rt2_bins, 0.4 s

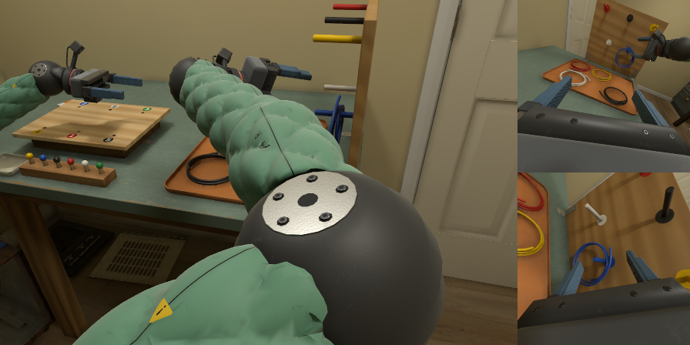R 835 370 1022, 96 6 -29, 29 -22 93, 78. L 546 715 973, 87 -47 -11, -47 -88 9, 110. Camera 496 -267 1302, 31 78 -54, 92 -39 -3

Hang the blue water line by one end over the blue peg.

0 109 126 130 128 128 129 45 128 128 128 128 128 128 0
